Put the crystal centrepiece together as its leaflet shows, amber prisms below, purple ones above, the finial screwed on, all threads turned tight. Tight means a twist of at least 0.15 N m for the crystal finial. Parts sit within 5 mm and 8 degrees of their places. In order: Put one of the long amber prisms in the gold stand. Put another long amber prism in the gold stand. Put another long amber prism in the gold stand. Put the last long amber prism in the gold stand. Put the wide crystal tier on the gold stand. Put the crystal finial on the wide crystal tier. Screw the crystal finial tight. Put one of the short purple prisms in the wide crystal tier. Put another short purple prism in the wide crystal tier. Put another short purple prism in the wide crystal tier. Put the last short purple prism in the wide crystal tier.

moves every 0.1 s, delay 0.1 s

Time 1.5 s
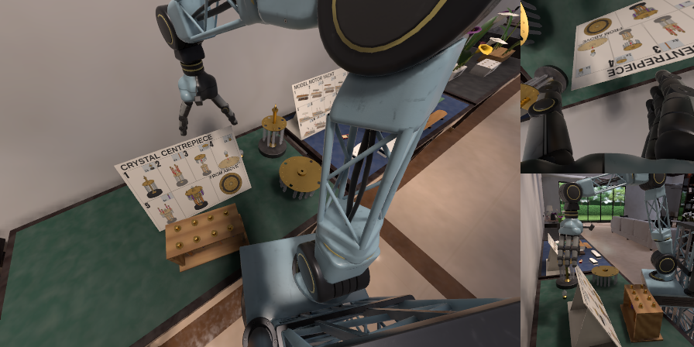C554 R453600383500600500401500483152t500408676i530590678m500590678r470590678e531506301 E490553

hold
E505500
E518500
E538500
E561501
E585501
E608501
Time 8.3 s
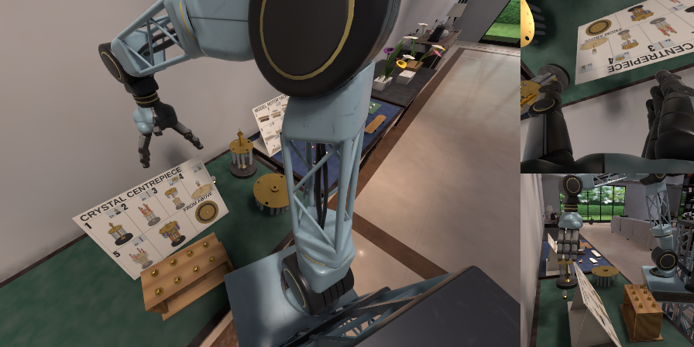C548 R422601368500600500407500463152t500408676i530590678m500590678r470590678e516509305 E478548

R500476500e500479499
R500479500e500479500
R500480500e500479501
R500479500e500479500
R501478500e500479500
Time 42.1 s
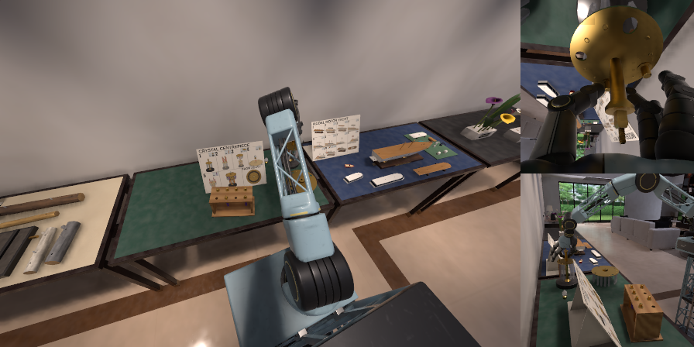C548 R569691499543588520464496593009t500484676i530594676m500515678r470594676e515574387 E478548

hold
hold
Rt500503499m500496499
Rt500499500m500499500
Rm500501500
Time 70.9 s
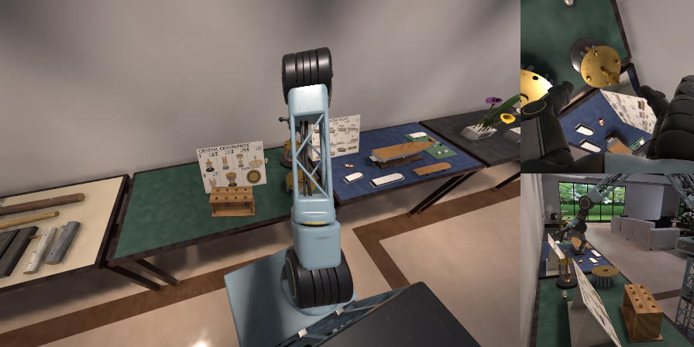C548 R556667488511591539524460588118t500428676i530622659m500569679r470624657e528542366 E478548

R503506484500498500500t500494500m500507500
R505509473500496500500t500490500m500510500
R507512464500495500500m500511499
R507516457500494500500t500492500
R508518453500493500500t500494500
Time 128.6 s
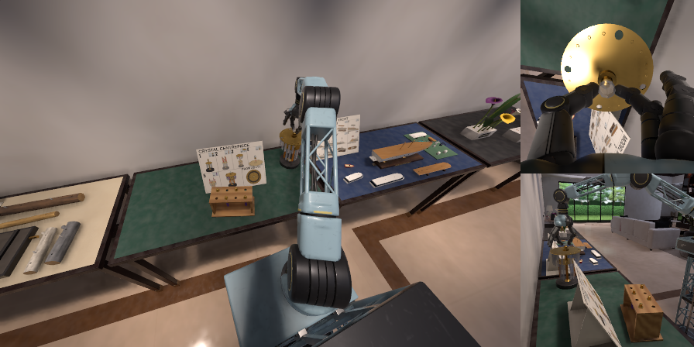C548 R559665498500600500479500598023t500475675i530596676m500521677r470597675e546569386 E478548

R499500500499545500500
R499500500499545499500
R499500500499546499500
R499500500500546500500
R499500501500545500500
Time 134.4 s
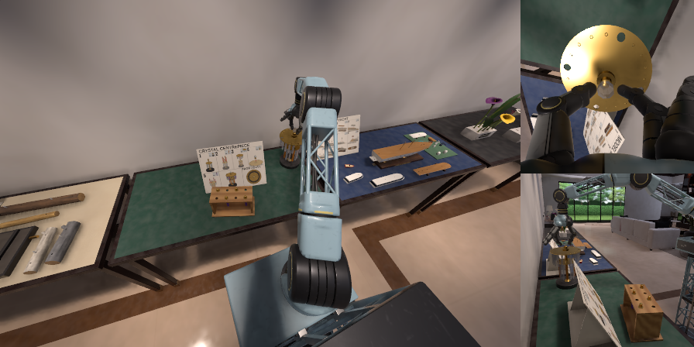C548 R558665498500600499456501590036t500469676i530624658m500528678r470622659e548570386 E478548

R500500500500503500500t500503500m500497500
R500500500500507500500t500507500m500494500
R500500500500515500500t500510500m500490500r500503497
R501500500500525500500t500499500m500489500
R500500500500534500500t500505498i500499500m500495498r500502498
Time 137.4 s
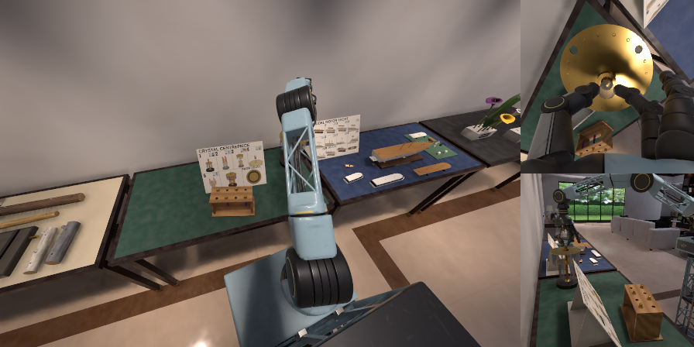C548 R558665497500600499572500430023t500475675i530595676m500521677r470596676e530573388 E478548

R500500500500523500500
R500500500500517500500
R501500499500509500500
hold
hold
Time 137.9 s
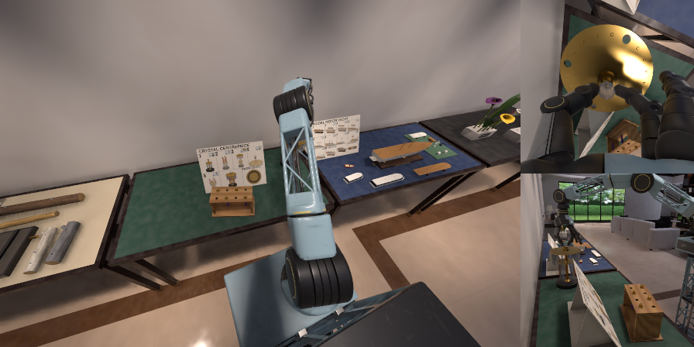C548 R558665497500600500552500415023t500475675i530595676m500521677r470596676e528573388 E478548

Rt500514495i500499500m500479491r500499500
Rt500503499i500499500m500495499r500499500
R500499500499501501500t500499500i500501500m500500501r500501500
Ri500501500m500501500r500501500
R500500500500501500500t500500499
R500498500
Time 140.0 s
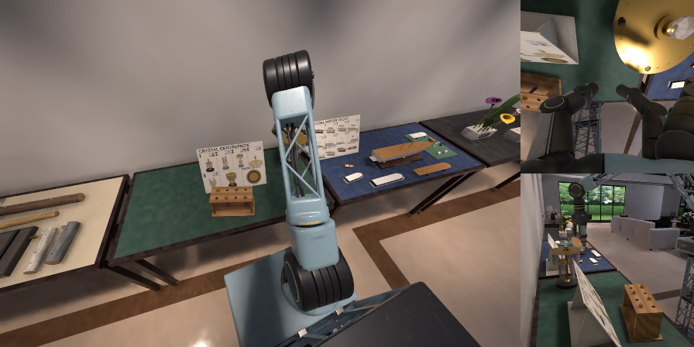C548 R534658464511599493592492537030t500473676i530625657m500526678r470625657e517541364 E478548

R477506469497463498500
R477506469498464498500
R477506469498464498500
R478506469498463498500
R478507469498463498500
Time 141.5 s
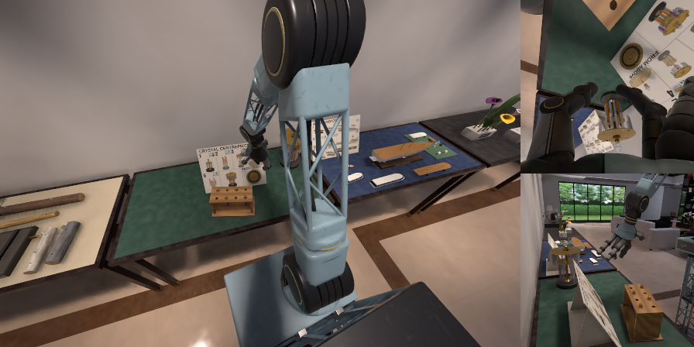C548 R499669415510596527422491562031t500472676i530625657m500526678r470625657e518515326 E478548

R480507469502463499500
R480506469503464499500
R479507469503464499500
R480508469503464499500
R481515470502464499500
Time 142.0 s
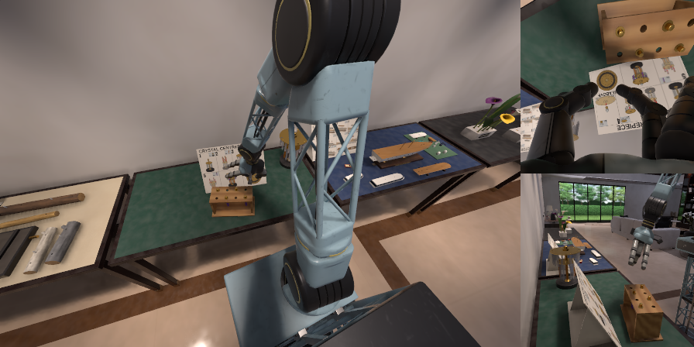C548 R487673398493594533400493498031t500472676i530625657m500526678r470625657e523511319 E478548

R482521473502466499500
R487523481502476499500
R493522489501488500500
R495520494500493500500
R498519496500495500500
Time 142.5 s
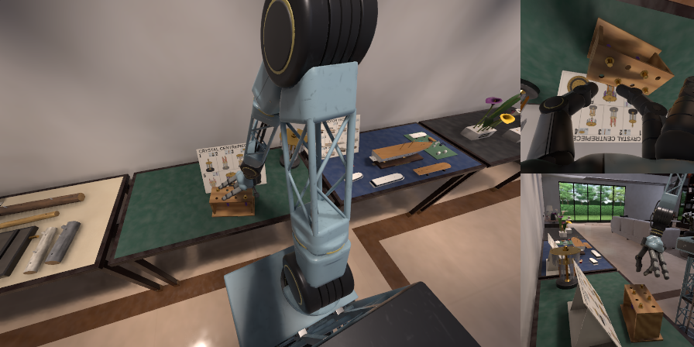C548 R481683390482593531408495461031t500472676i530625657m500526678r470625657e518513323 E478548

R499520497500496500500
R498521497500497500500e475512514
R499519499e477512512
R501514500e482509508
R500508500e489506505
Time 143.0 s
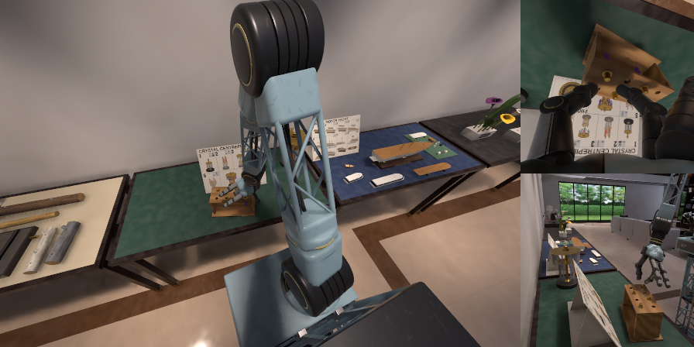C548 R480694388480593530411495456031t500472676i530625657m500526678r470625657e504520330 E478548

R500503500e495502502
hold
hold
hold
hold
R500504500t500504500m500497500
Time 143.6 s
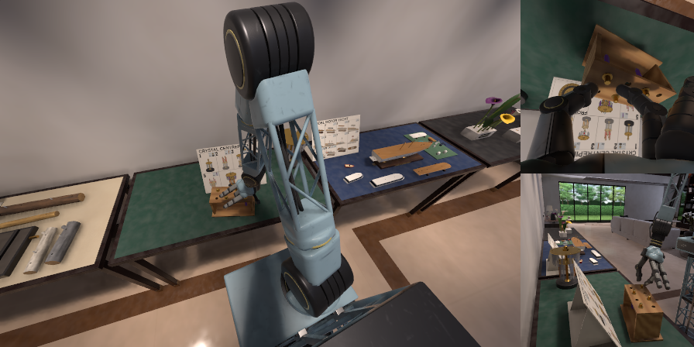C548 R480695388480593530410496456031t500472676i530625657m500526678r470625657e503521331 E478548

R499508501t500506500m500495500
R499511501m500495500
R500510501t500506500m500495500
R500507500t500506500m500495500
R500504500t500506500m500495500
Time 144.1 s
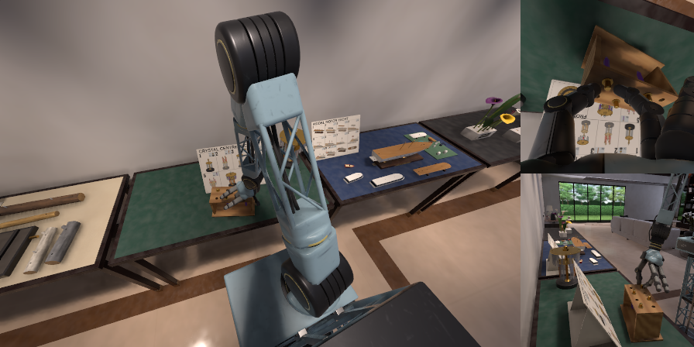C548 R480699389480593530411495456017t500479676i530625657m500519678r470625657e498524334 E478548

R500502500t500506500m500495500
Rm500495500
Rt500503499m500496499r500499501
Rt500505498i500496503m500492497r500494505
Rt500506497i500492507m500491496r500493506
Rt500507497m500490496r500492506
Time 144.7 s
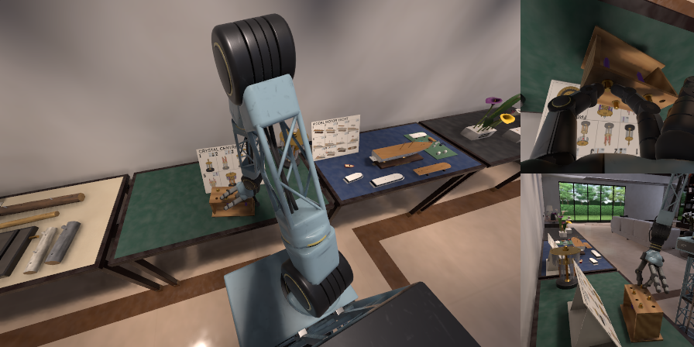C548 R480700389481593530410496456009t500483676i530622659m500515678r470622659e497525334 E478548

Ri500492506r500492506
Rt500505499i500492506m500493498r500492506
Rt500503499i500496503m500495498r500492505
Ri500496503r500493504
R500499500t500504499i500498501m500494498
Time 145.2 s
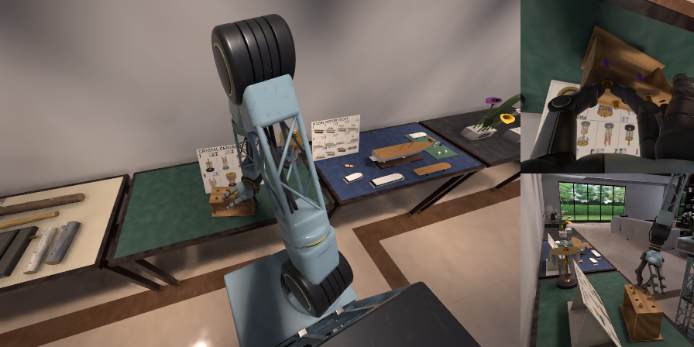C548 R480700389480593530410496456009t500484676i530613667m500516678r470609668e497525335 E478548

R500493500t500505498m500492497r500497502
R500485500i500498501m500493498r500498502
R501477500t500504499i500498501m500495498r500500501
R500473499r500502499
R500472500r500503498
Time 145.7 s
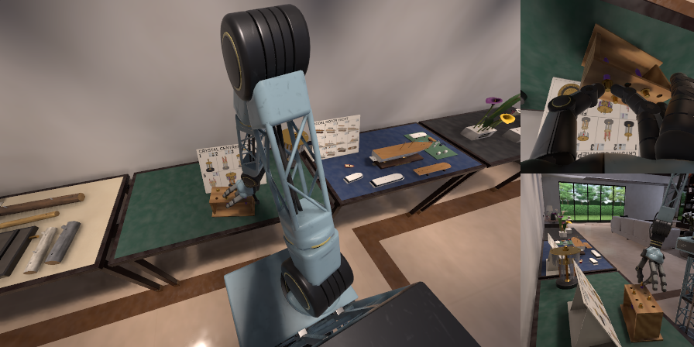C548 R480693388480593530410496456009t500484676i530609669m500516678r470606671e506518329 E478548

R500477500i500501499r500503498
R500482501
R499485501
R500485500
R500484500
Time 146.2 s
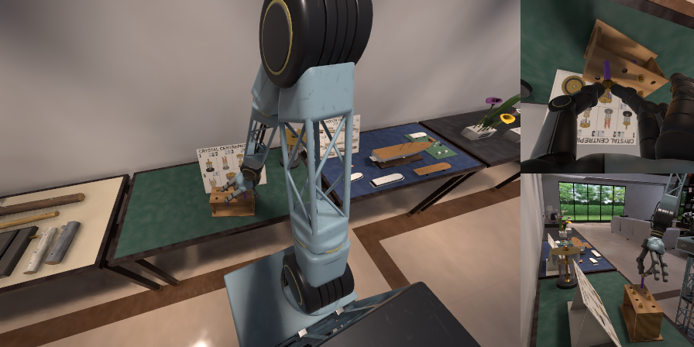C548 R480682389481593530410496456009t500484676i530609668m500516678r470609669e521513323 E478548

R501484501
R502484502
R503484503500501500500e519495490
R503483504e514495488
R502482504500501500500e512495487
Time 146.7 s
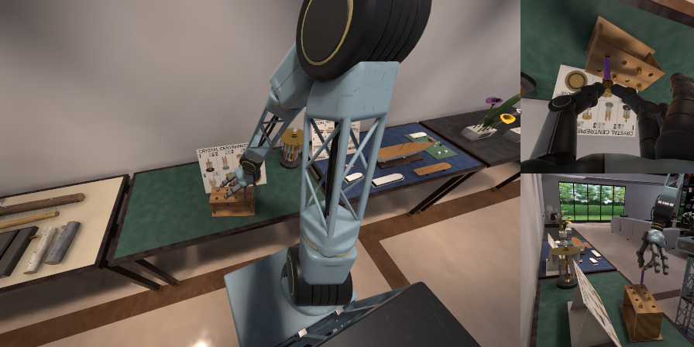C548 R481674389481593531410496456009t500484676i530609668m500516678r470609669e531511319 E478548

R507482508500503500500e511495488
R517481520500507501500e511497490
R527482531500511501500e512499495
R533486538499514500500
R535489540499515500500
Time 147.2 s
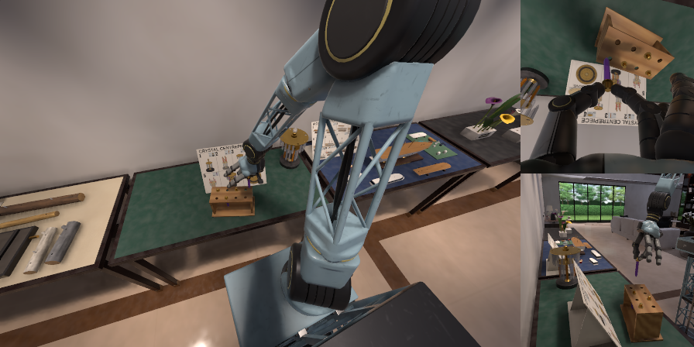C548 R490663399484593533405495468009t500484676i530609668m500516678r470609669e538509315 E478548

R534490540500515500500
R534490540501515499500m500493498
R535490540501514499500t500504498i500499501m500492497r500499500
R535490540500514499500t500505498i500497502m500491497r500497501
R536490540500515499500i500494503m500492497r500495503
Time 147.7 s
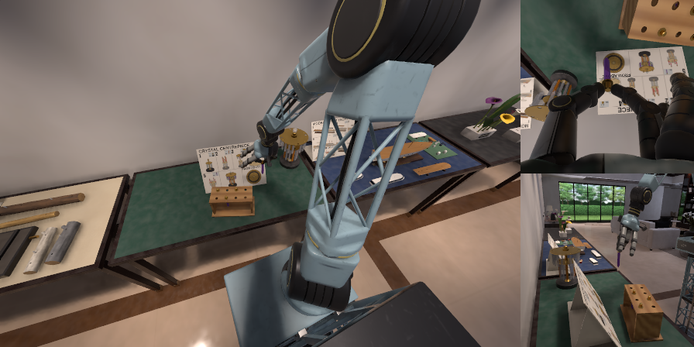C548 R508658421493594535400495494009t500484676i530609669m500516678r470609669e542512321 E478548

R535490540501515499500i500495503r500496503
R534490540501515500500i500495503m500491497r500495503
R534490540501515500500t500506497i500495503m500490496r500495503
R535490540501515499500i500494503r500495502
R534490540501514499500t500506498i500494503r500495503
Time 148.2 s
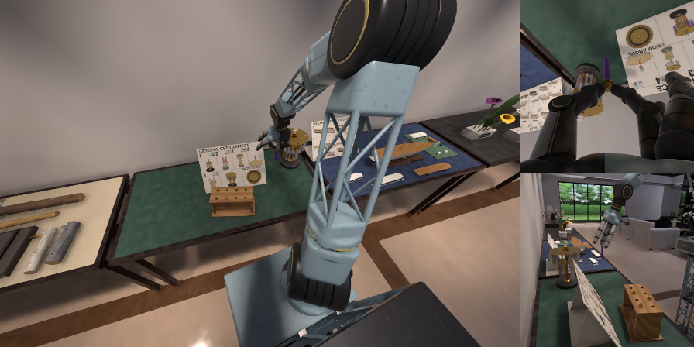C548 R527653442503594535403495522008t500484676i530601673m500516678r470602673e544516331 E478548

R534490540500514499500i500495502r500495502
R535490540500515499500r500496502
R535490541501515500500m500491497r500498501
R534490541501515500500m500490497
R535490540501515499500r500499500
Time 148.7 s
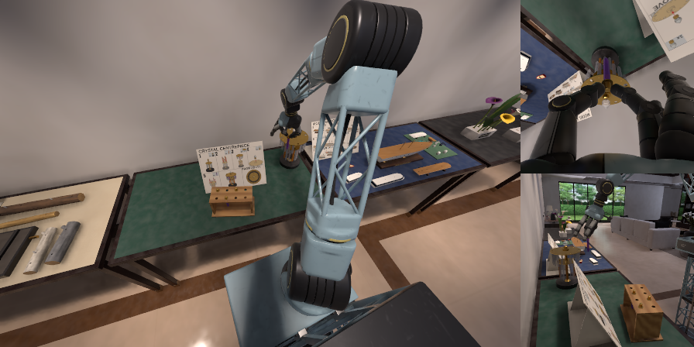C548 R546647464512594533412495547008t500484676i530595676m500515678r470596676e546524344 E478548

R534491540501514499500m500490496e506520528
R534491540500514499500
R535490541500514499500
R535490541501514499500
R534492540501514499500
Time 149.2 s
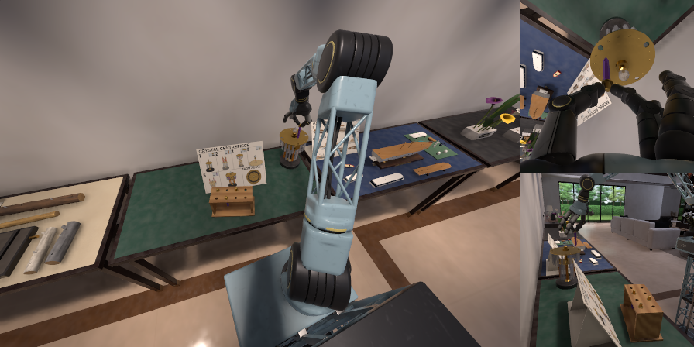C548 R563642483520594528426496567008t500484676i530595676m500515678r470595676e549533357 E478548

R532497537501514500500
R527505531501512500500
R517513519501507499500
R507516508
R502513502i500499501m500491497
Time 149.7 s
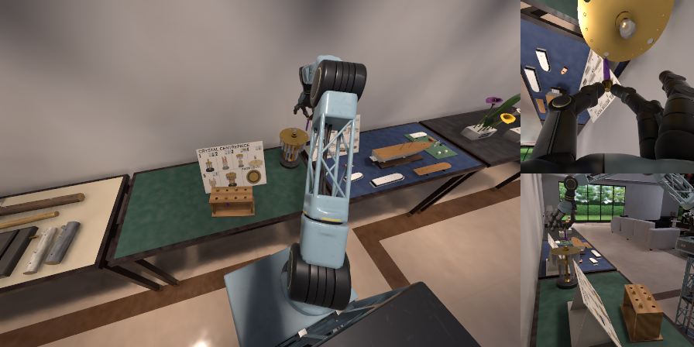C548 R578644500526594523443496582008t500484676i530595676m500515678r470595676e551551373 E478548

R501508500t500504499i500502499m500494498r500503499
R500504499t500503499i500507497m500495498r500508497
Ri500510495r500510495
Ri500510495r500509495
Ri500508496r500507496
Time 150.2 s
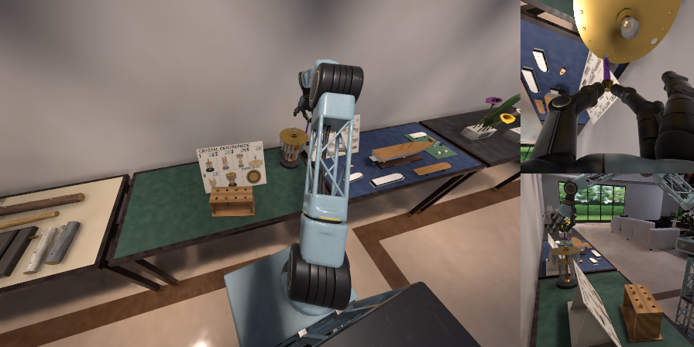C548 R579647501527593524442496582009t500484676i530603672m500516678r470603672e551551373 E478548

hold
hold
R501506500501501500500i500501499r500502499
R501514500501501499500i500502498
R501522499501500499500
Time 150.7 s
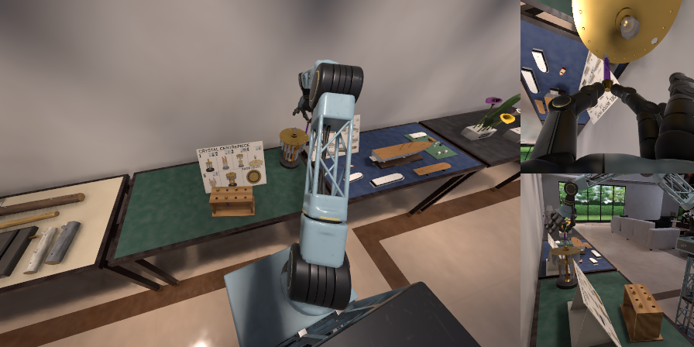C548 R579650501527593524443495582009t500484676i530609669m500516678r470610668e551551374 E478548

R500527500i500501499r500501499
R500533499
R499537500
R499533500
R500526499
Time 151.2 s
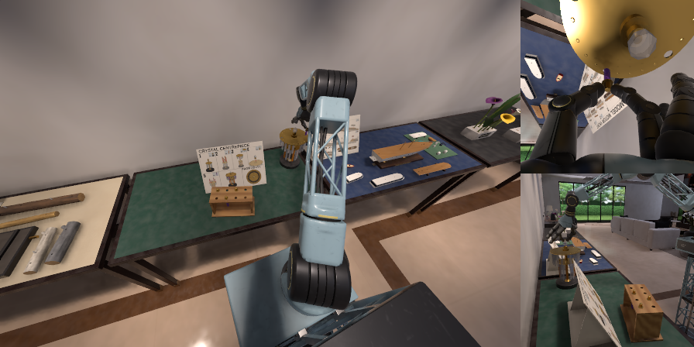C548 R579667501528593525443495582009t500484676i530610668m500516678r470611668e550557378 E478548

R501516499t500504498i500499501m500493497r500498501
R500510500m500494498r500499501
hold
hold
hold
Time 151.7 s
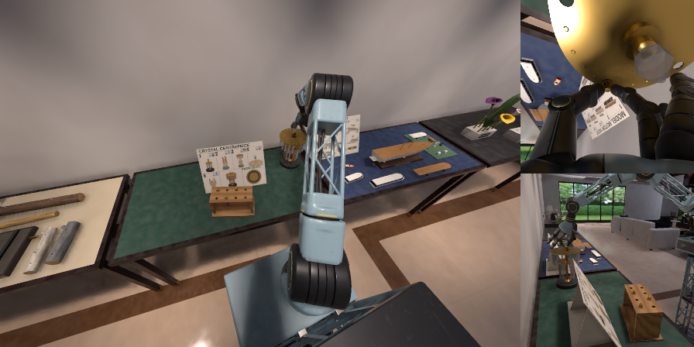C548 R579672501528593525443495582009t500484676i530610669m500516678r470610668e550559379 E478548

Rt500503499i500501499r500501499
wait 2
Rt500502499m500497499r500499500
Rt500501500i500499501m500499500r500499501
R500500500500500499500t500499500m500501500
R500499500
R500492499t500499500m500501500
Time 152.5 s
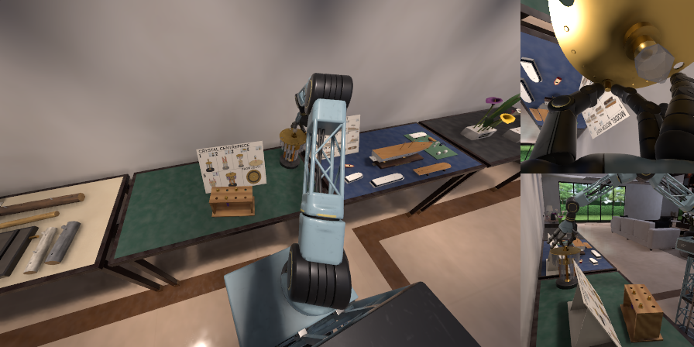C548 R579672501528593525443495582011t500483676i530610669m500517679r470610668e549559379 E478548

R500482499t500498500m500501500
R499468498t500495500i500501499m500505500r500501499
R495460496500498501500t500491500i500508494m500508500r500507494
R484461487500494501500t500491500i500511492r500511492
R474470476500490500500i500512491r500511491e498466472
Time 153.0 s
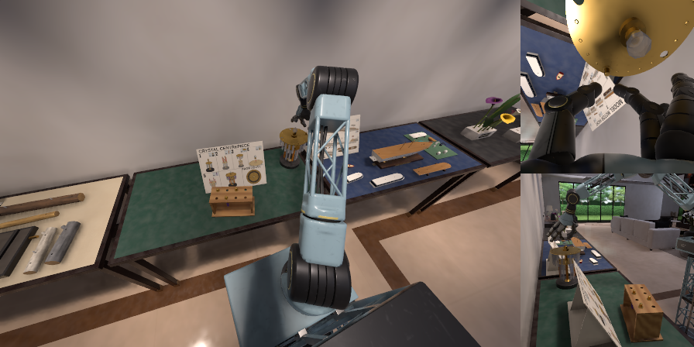C548 R576657498527593526440495580025t500476676i530615664m500524679r470616664e549550372 E478548

R464486467500488500500r500508494
R461500464499486500500i500505496r500503497
R459508463499485500500r500505496
R459510463499485500500
R459510462499486501500
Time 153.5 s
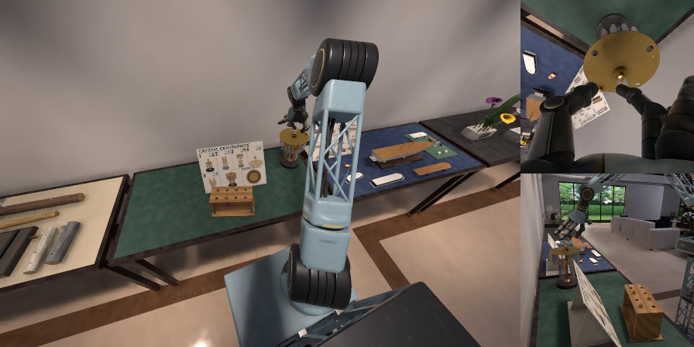C548 R556656480520592533421495561030t500472676i530624657m500525679r470624658e545533357 E478548

R460510463499486501500r500501499
R461510464499485500500
R460510463500485500500
R460509463500485501500i500500499
R460509463499486501500
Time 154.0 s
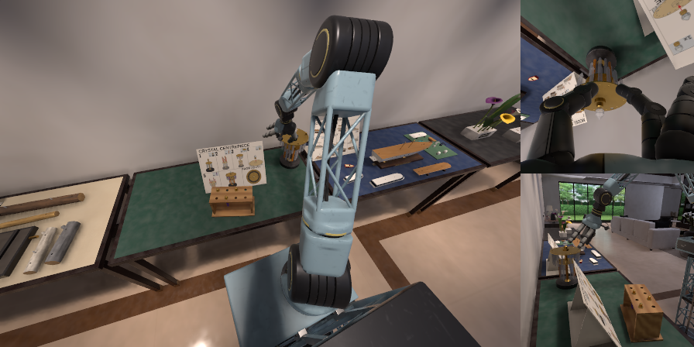C548 R536661462511592537409495540030t500472676i530624657m500525679r470625657e542526348 E478548

R461510464499486500500i500501499
R460510464499485500500i500503497
R459510463499485501500i500503497
R461510463499485501500i500505496
R461510464500485500500i500503497
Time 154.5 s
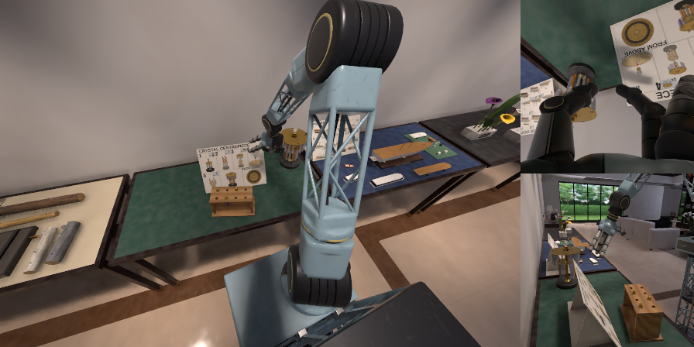C548 R512666441500593538401495511030t500472676i530620661m500525679r470625657e537519338 E478548

R460510464500485500500
R460510463499486500500i500504496
R461510464499486501500
R460510464499485501500i500505496
R460511463499485500500i500505496
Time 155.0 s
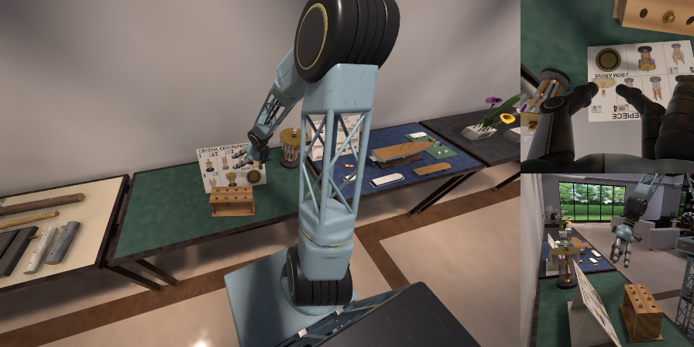C548 R491672421490593536401496484030t500472676i530622660m500525679r470625657e530517333 E478548

R460510463500485500500
R460510464500485500500i500501499
R461510464499485500500i500501499
R460511464499485501500
R460511464500486501500
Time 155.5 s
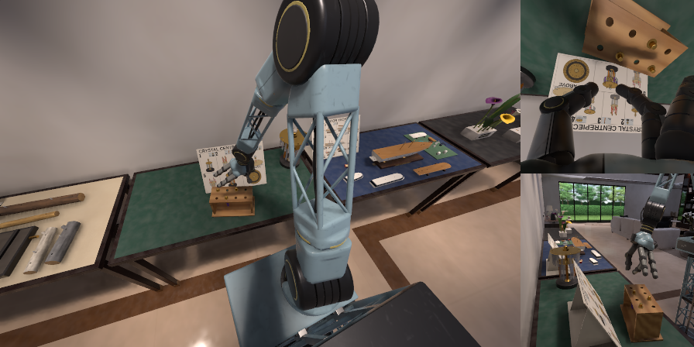C548 R469677402481593532410496458030t500472676i530624658m500525679r470625657e521516330 E478548

R462512465500486500500
R471514474500489500500
R483518484499493500500
R488519488499495501500
R489520490500496501500
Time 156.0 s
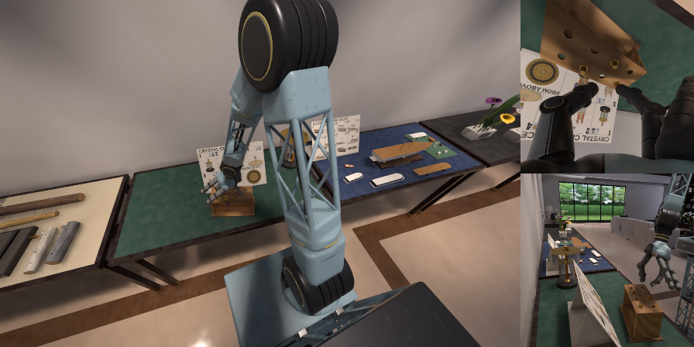C548 R455685389476593528418496442030t500472676i530624658m500525679r470625657e507519329 E478548

R493521493
R497521497500499500500
R500515500
R501508500
R500503499
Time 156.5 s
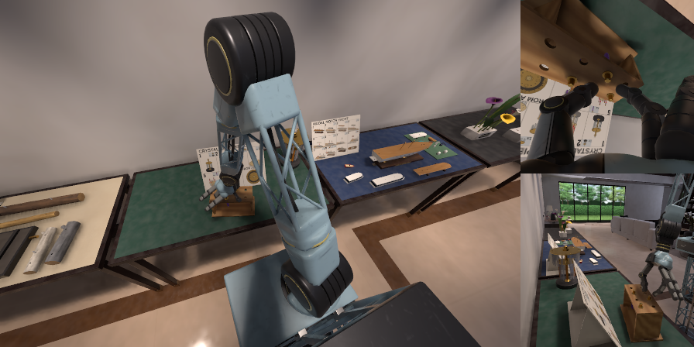C548 R453694387474593527420495440030t500472676i530624658m500525679r470625657e495523330 E478548

hold
hold
hold
hold
R500504500t500504500i500501499m500496500
